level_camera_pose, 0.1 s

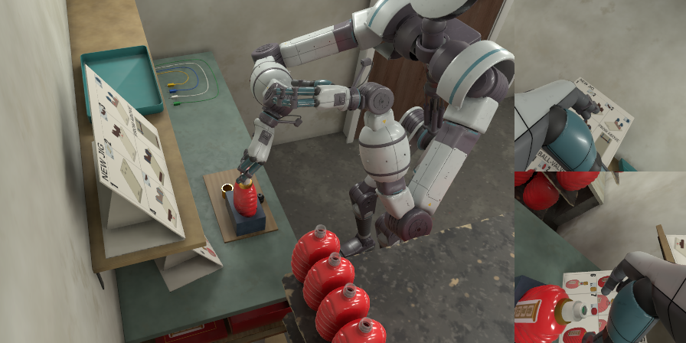R -17 1117 1060, -53 85 6, -12 0 -99, 46, tips 25 15 152, 22 109 155, 9 55 92. L 107 804 1068, -91 14 39, 41 35 84, 119, tips 21 14 152, 30 -130 154, 6 -130 154. Base. Camera 2188, 2 73 68, 100 -3 0
R496779515447585506488500401046t500500500i500500500m500500500 L527701517409514539541535584119t500500500i500500500m500500500 B500500500

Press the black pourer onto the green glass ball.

R496779515448585506488500401084t497471500i499520498
